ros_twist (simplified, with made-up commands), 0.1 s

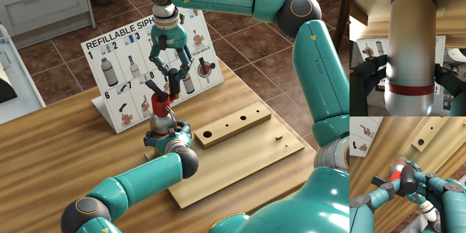R 532 -274 1146, -4 0 -100, -93 -35 3, 18, tips 0 -18 144, 12 17 146, -12 18 146. L 537 -232 959, 74 -51 -44, 56 83 -1, 64, tips 0 45 145, 12 -36 147, -12 -36 147. Base. Camera -118 390 1916, 50 -50 -71, -75 -66 -6

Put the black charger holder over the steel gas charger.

right_twist: {linear: {x: -0.002, y: -0.005, z: 0.001}, angular: {x: -0.05, y: -0.02, z: -2.21}}
right_gripper: {position: 0.003}
right_thumb: {thumb_x: 0.000, thumb_y: 0.000, thumb_z: 0.000}
right_index: {index_x: 0.000, index_y: 0.000, index_z: 0.000}
right_middle: {middle_x: 0.000, middle_y: 0.000, middle_z: 0.000}
left_twist: {linear: {x: 0.000, y: 0.000, z: 0.000}, angular: {x: 0.00, y: 0.00, z: 0.00}}
left_gripper: {position: 0.049}
left_thumb: {thumb_x: 0.000, thumb_y: 0.000, thumb_z: 0.000}
left_index: {index_x: 0.000, index_y: 0.000, index_z: 0.000}
left_middle: {middle_x: 0.000, middle_y: 0.000, middle_z: 0.000}
cmd_vel: {linear: {x: 0.000, y: 0.000}, angular: {z: 0.00}}
